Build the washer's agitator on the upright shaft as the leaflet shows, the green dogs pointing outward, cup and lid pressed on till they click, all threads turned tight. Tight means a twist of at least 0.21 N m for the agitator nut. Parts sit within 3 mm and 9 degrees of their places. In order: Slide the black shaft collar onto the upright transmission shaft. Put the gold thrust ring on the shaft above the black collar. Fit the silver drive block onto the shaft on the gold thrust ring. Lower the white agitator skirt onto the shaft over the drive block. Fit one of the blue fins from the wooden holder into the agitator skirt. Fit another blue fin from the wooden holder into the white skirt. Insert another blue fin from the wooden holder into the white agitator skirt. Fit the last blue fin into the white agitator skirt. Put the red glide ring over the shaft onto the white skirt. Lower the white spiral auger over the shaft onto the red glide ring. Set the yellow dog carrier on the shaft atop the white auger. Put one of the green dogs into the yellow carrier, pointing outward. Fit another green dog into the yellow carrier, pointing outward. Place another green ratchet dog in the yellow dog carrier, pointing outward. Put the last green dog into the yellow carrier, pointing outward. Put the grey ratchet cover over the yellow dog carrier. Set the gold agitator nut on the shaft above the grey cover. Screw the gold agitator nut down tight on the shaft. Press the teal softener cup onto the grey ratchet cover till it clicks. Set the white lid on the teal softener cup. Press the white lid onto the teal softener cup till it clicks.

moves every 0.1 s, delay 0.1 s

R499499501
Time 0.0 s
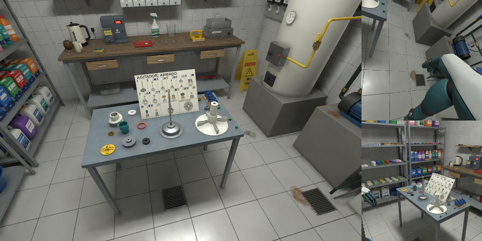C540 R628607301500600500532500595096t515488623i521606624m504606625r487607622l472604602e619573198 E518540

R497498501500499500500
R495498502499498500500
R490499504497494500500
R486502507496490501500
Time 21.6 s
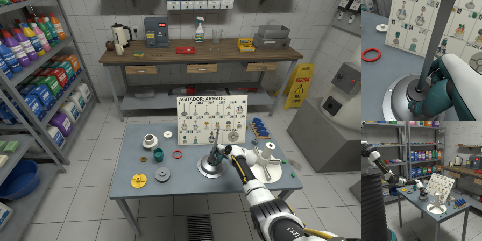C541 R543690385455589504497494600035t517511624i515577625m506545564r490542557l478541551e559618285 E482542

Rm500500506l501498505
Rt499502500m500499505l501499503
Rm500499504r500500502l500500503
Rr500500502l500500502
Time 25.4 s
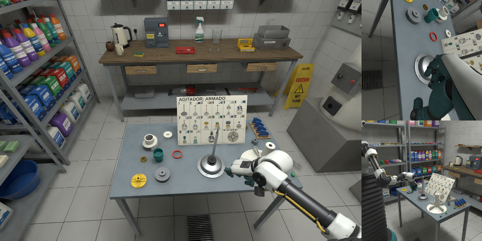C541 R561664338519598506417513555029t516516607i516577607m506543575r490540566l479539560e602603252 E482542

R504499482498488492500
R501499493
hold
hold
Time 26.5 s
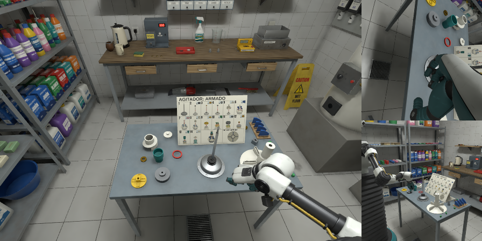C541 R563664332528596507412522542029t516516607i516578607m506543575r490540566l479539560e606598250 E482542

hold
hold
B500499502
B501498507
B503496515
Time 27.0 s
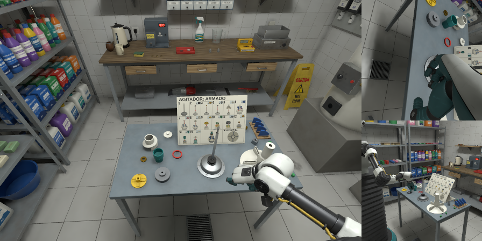C541 R563664332528596507412522542029t516516607i516578607m506543575r490540566l479539560e606599250 E482542

B505494524
B506492532
B508490540
R499499501 B509489546
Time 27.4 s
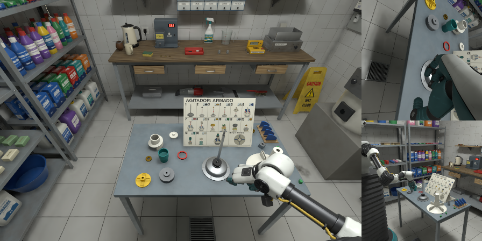C541 R563664332528596507412522542029t516516607i516578607m506543575r490540566l479539560e606599253 E482542

B510487553
B512486560
B513484567
B514483572
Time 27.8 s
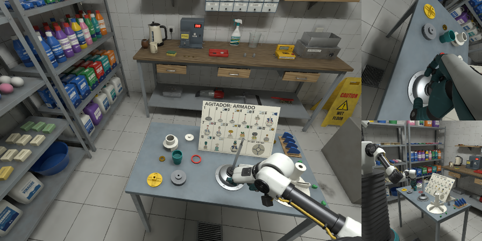C541 R563664332527596507412522542029t516516607i516578607m506543575r490540566l479539560e606599250 E482542

B515482576
B517481581
B517480584
B517479586
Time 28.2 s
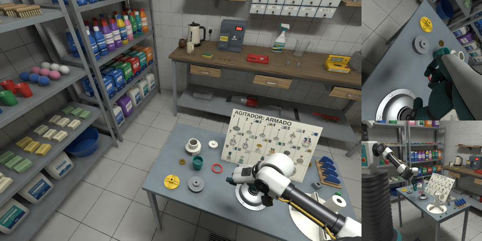C541 R563664332527596507412522542029t516516607i516578607m506543575r490540566l479539560e605599250 E482542

B517479586
B518479589
B518479589
B518479587
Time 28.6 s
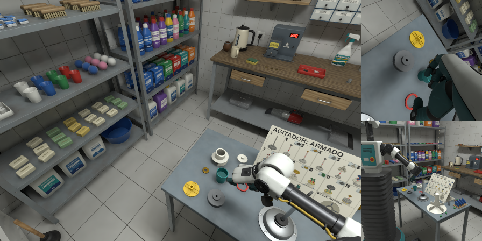C541 R563664332527596507412522542029t516516607i516578607m506543575r490540566l479539560e605599250 E482542

B518480585
B517481583
B516482579
B515482574
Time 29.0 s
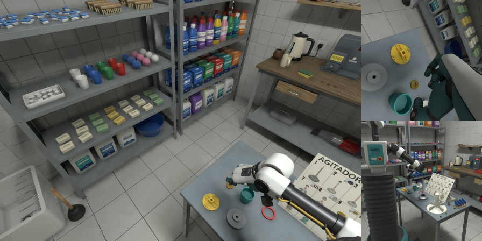C541 R563664332527596507412522542029t516516607i516578607m506543575r490540566l479539560e605599250 E482542

B514483570
B513484566
B511486559
B510487553
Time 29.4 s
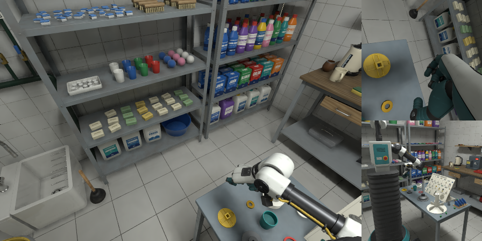C541 R563664332528596507412522542029t516516607i516578607m506543575r490540566l479539560e605599250 E482542

B509489546
B507490538
B506492530
B504495522
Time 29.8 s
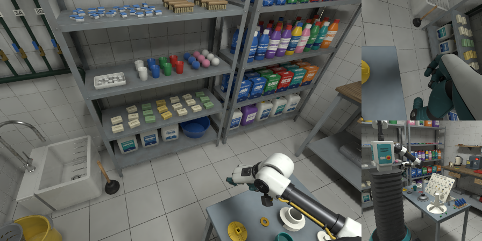C541 R563664332528596507412522542029t516516607i516578607m506543575r490540566l479539560e605599249 E482542

B503497514
hold
hold
hold
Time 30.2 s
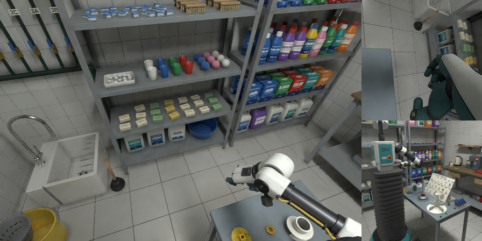C541 R563664332528596507412522542029t516516607i516578607m506543575r490540566l479539560e605599249 E482542

hold
hold
hold
hold
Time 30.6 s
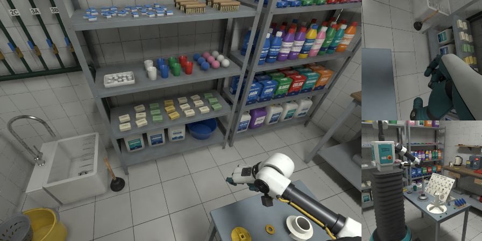C541 R563664332527596507412522542029t516516607i516578607m506543575r490540566l479539560e606599250 E482542

hold
R507510497493495499500t500502499i500499500m500500499r500500499
R517522494485489499500t501505499i501495499m500500497r500500498l500500498
R526533491479483501500t500503500i500497500m500500499r500500499l500500499
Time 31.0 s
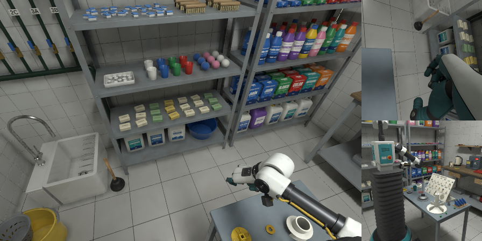C541 R564665332528596506412523540028t516517607i516577607m506543575r490540566l479539560e605599250 E482542

R529536489477480504500t500499500i500500501m500500501r500500501l500500501
R530536487478479507500r500500501l500500501
R530534486479479509500
R528530485483481510500
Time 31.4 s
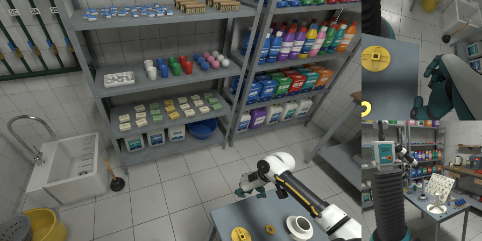C541 R575679326525596485404527511026t516518606i516575608m506543574r490540566l479539560e598606258 E482542

R525526485486484510500
R524524485489485510500
R523521485491486509500
R521519484494488508500
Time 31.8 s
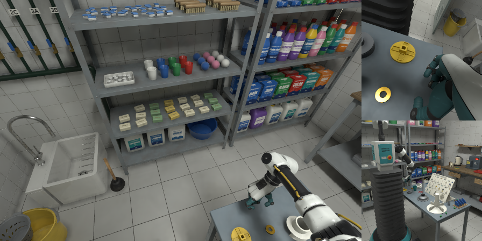C541 R585690320516594471402512485027t516518606i516576608m506543574r490540566l479539560e587612270 E482542

R519516484495489507500
R513510488497493505500
R504503494
hold
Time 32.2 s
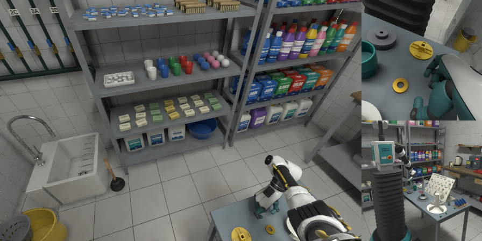C541 R591697315510593466404500471027t516518606i516576608m506543574r490540566l479539560e579611282 E482542

hold
hold
hold
hold
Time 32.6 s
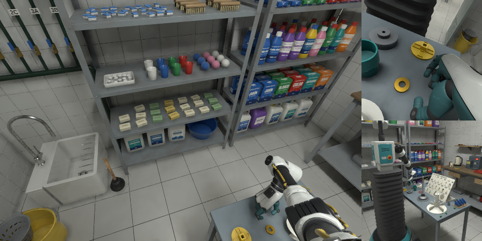C541 R592697314511593466405500470027t516518606i516576608m506543574r490540566l479539560e579611282 E482542

R499497498
hold
hold
hold
R502506488
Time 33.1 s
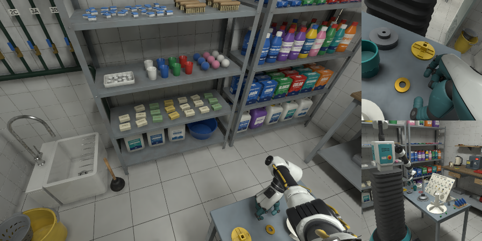C541 R592697314511593466405500470027t516518606i516576608m506543574r490540566l479539560e579612281 E482542

R504514479
R505519474
R503517479
R502515485500501500500
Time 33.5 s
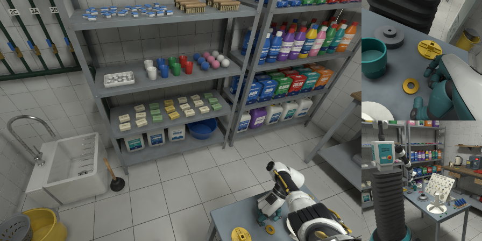C541 R594702308511593466405500470027t516518606i516576608m506543574r490540566l479539560e580613279 E482542

R501513489
hold
R499501497
hold
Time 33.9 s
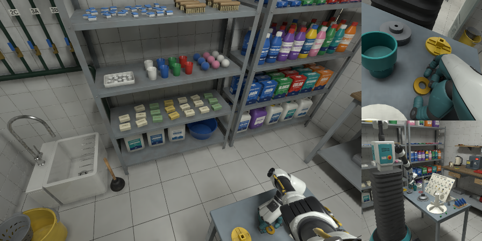C541 R595707305510593465404500471026t517519606i517576607m506543574r490540566l479539560e576612284 E482542

hold
hold
R498500497t501511501i501488501
R498499497
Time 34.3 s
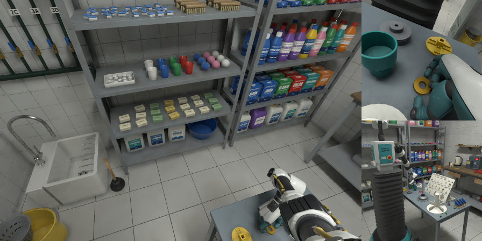C541 R595707305510593466404500471026t517519606i517576607m506543574r490540566l479539560e576612285 E482542

Ri501489500
Rt499499500i500500499
Rt498498498i500498498m500500498r500500498l500500499
Rt498501498i501495497m500500497r500500497l501500497
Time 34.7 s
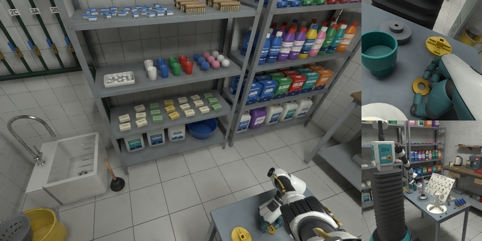C541 R595707305511593466404500471017t518524607i517568608m506543574r490540566l479539560e576612284 E482542

Rm500500497
Rt499504500i501495499m500500497r500500497l501501497
Ri501494499m500500497r500500497
R498496498m500500497l500500498
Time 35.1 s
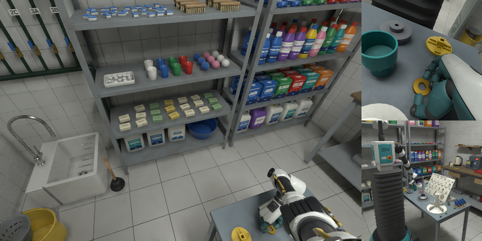C541 R595707305511593466404500471018t518523606i517568607m506544571r490540563l479540557e576612283 E482542

R498490497m500500497r500500497l500500498
R497481499
R497468502500501500500t499501499i500496499m500500497r500501497l500501498
R494460507500503500500t500502498i501495498m500500497l500501498
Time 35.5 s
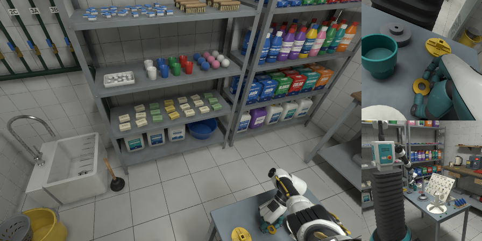C541 R595705304511593466404500471017t517523607i517568608m506544567r491540559l479540554e580613276 E482542

R489452517500507500500i501494498
R483449528499511500500t500503499m500501498r499501499l500501498
R480449536499515501500r499501499
R478451539498516501500
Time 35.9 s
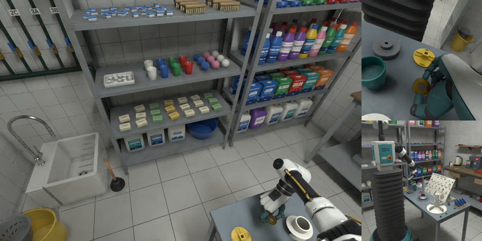C541 R592691309509593465403501476017t518523606i517568608m506544564r491541557l479541552e592608268 E482542

R477453539499517501500t499503498m500501499r500501499
R476453539499517501500
R475453538500518501500
R474454537500518500500
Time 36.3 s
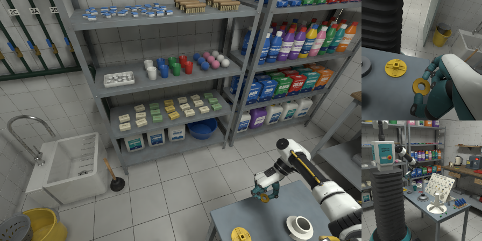C541 R583671325500593463400499500018t518524607i517568608m506545563r490542556l478542551e597602272 E482542

R473457534501517500500
R475463529500515500500
R483477518500510500500
R492490507
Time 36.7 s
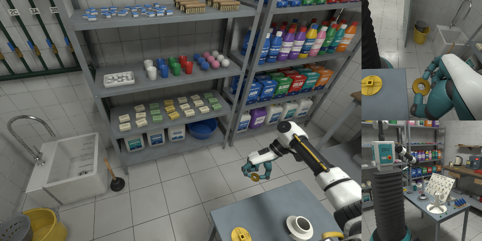C541 R573655339492593464402499521018t518524607i517568608m506545563r490542556l478542551e599597276 E482542

R498498500
hold
hold
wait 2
R499499500
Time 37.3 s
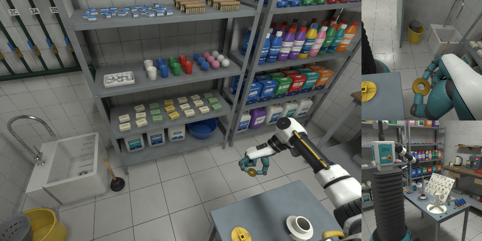C541 R571653341490593464403499525018t518524607i517568608m506545563r490542556l478542551e599597276 E482542

hold
hold
hold
B499500499
B495500493
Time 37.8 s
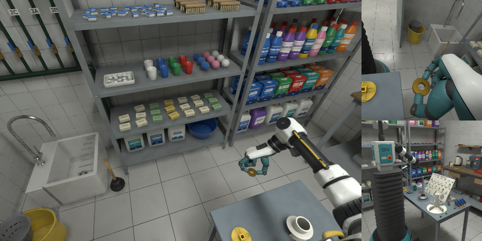C541 R571653341490593464403499525018t518524607i517568608m506545563r490542556l478542551e599597276 E482542

B486499483
B476498471
B466497459
Rt499502499 B457497448
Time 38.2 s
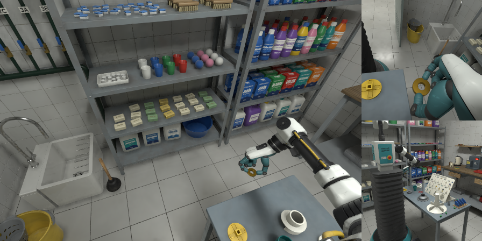C542 R572653339490593463403500525018t518524607i517568608m506545563r490542556l478542551e600597274 E482542

Rt499500499i501496498m500499501l500500501 B449497439
Rt499499499m500499503r500500502l500499502 B443498432
Ri500497499r500499503l501499503 B439498425
Rt500501499m500499503 B435498420
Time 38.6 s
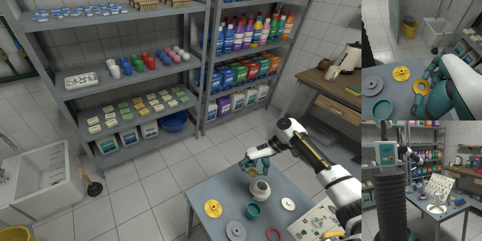C542 R571653340490593464403499525018t517523607i518568608m506545564r490542557l478542552e599596275 E482542

B428499413
B430499417
R512510514499501501500m500500501r500500501 B434497419
B439497423
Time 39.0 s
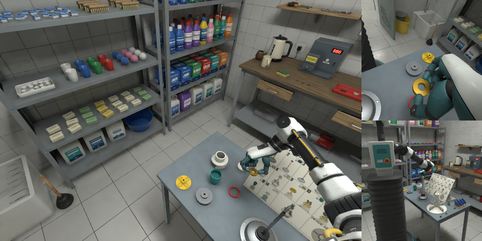C540 R576652345491593465403500525018t517522606i517568608m506544567r490541559l479541554e606599280 E482542

B443497427
R495496498 B447498432
R495495495 B453499441
B459499450
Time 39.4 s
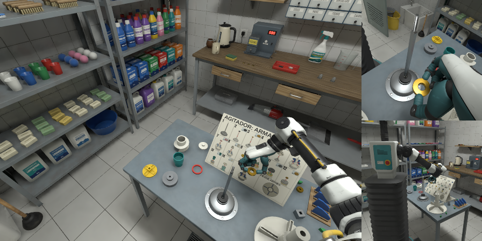C542 R571654341489593464403499525018t517522606i517568608m506544567r490541560l479541554e596597277 E482542

Ri501497498 B467499460
Ri501497499 B476499472
B486499484
Ri500498499
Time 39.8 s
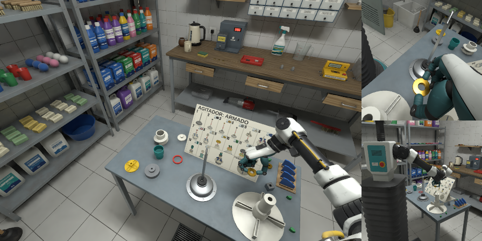C541 R571653342490593465403499525018t517522606i518568608m506544567r490541560l479541554e598597278 E482542

Rl500499501
hold
hold
hold
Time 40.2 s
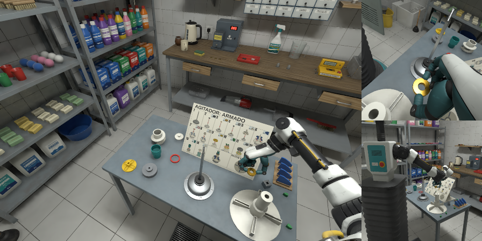C542 R571653341490593464403499526018t517523606i517568607m506544567r490541560l479540555e598597276 E482542

R486489505500506499500
R471480514500512498500
R458472522500518497500
R454469523500521497500
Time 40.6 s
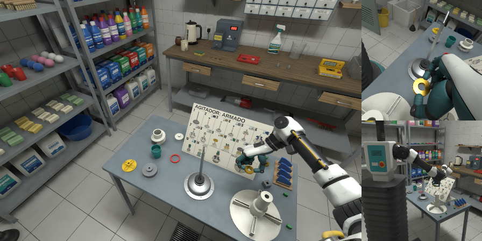C541 R566650344489593465405501532018t517523606i517568607m506544567r490541560l478540555e598597277 E482542

R452467524500523498500
R452466523501525499500i501497499
R453465521501527500500t500502500i501496499m500500499r500500499l500501499
R454466519501527501500r500501498l500501498
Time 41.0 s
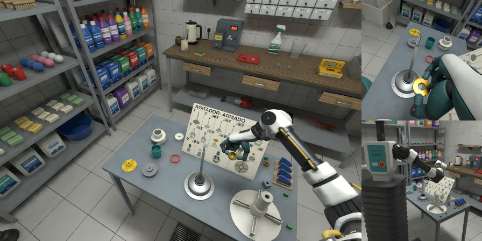C541 R549639353482593469418504558018t517523606i517568607m506544567r490541560l478540555e595600278 E482542

R459469516502525502500t500503499i500495498m500501498
R465473513502522502500t500503498m500501497r500501498l500501498
R479483506502514502500i501494498r499501498
R491492502m500500498
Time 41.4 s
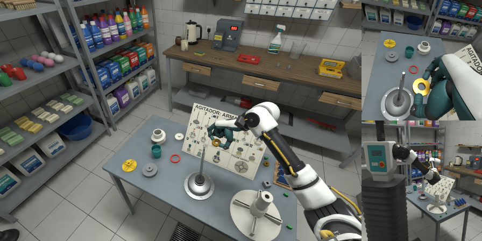C541 R535628359473594477439501579018t518523607i517568608m506544566r490542558l478541553e587607279 E482542

R499498499500501500500r500501498l500500499
R500499499
hold
hold
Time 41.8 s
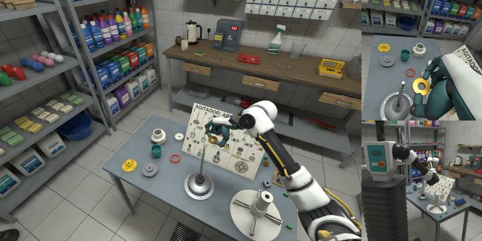C541 R532626361470593481446500584018t518524607i517568608m506545563r490543556l478542551e585609279 E482542

hold
R487501494500500501500
R477504488499500502500
R474509486499500502500
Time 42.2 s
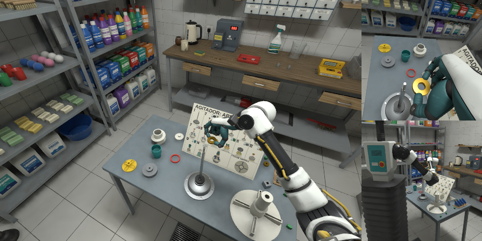C541 R530626360470593481446500584018t518524607i517568608m506545563r490543556l478541551e584610279 E482542

R481512490
R490520494t499502499i501495498
R496526497t498500499i500496498r500499501
R500525499i500497499m500500502r500499502l501500502
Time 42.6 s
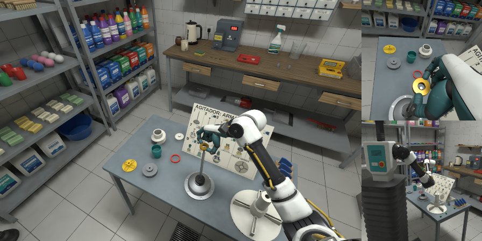C541 R523632356468593480446500584018t518524607i517568608m506545563r490543556l478541551e576616276 E482542

R500518500t499500499m500500503r500499503l501499502
R499511499l501499502
R498506499m500499502r500499502l501499502
hold
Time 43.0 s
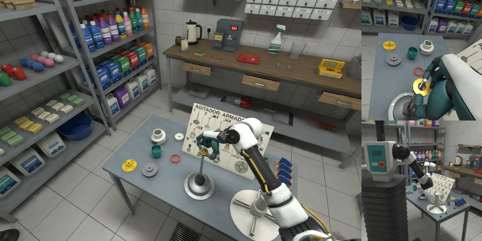C541 R523640356468593480446500584018t517523606i517568608m506545566r490542559l479540553e574619273 E482542

hold
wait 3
R499510499
R498522499
R498536499
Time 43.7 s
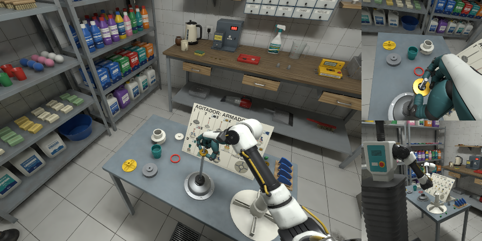C541 R523641357468593480446500584018t517523606i517568608m506544567r490541560l479540554e573619273 E482542

R498541499
R499546499
R499546499m500500501
R499547499t500502500i500497499
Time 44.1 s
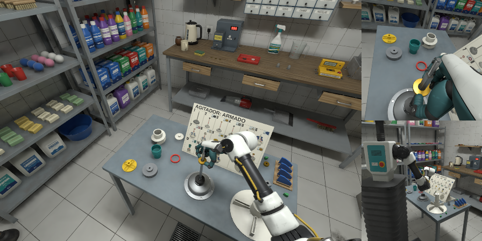C541 R523656356468593480446500584018t517523606i517568608m506544567r490541560l479540554e568623269 E482542

R499546499i501496498m500501499r499500499l500501499
R499546500t501503499m500501498r499501498
R499544500i501495498m500500497l500501498
R499541500t500504498m500500497r500501498l500501498
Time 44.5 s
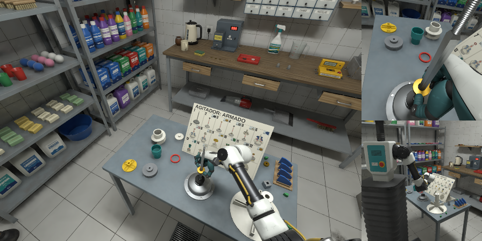C541 R523675356468592479446500584018t518523607i517568607m506544566r490542559l479541554e562625268 E482542

R499536499r500501498
R499527499t499503498m500501498
R499518500l500500499
R499508500t499502499r500500499
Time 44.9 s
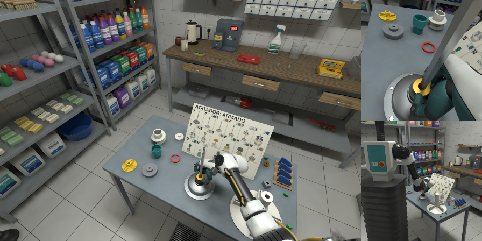C541 R523689356468592479446500584017t518524607i517568608m506545563r490543557l478542552e558626269 E482542

hold
Rt499503499
Ri501494498
hold
Rt499501499i500497499
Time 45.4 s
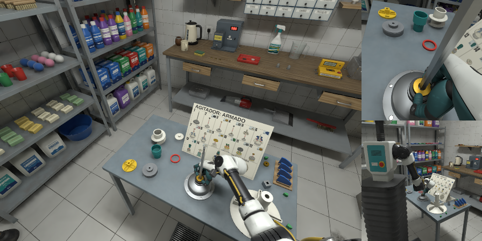C541 R523692357468593480446500584018t518523607i517568607m506545563r490543556l478542551e557626270 E482542

Rt499500500i500499500
Rt500498500i500502500
Rt500496501i500505500
Rt497493501i499509500m500499503r500499502l500499501
Rt496493501i499509500m500499507r500497503l501497503
Rt496494500m500498507r500498506l500499504
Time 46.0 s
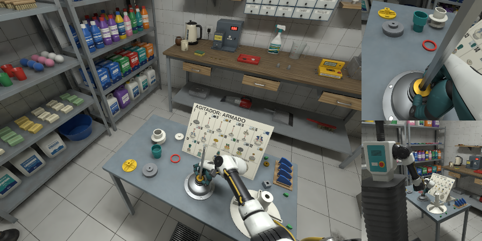C541 R523692357468593480446500584024t518520607i517573607m506545563r490543556l478541551e557626270 E482542

Rt497495500i500501500m500499507r500499504l501499503
Ri500499500m500500505l500501504
Rr500500502
Ri500499500r500500502l500500503
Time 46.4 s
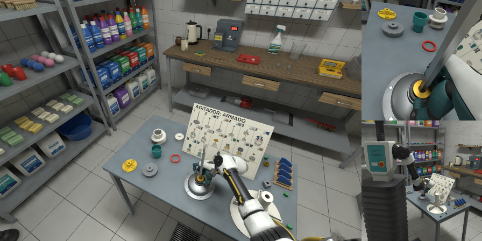C541 R523691357468593480446500584029t516516607i516577607m506543572r490540562l478540556e557626271 E482542

Rm500500501r500500502
R503497500r500500502
R509487503t499498499r500500502l501500501
R514477507t499499499r500500502
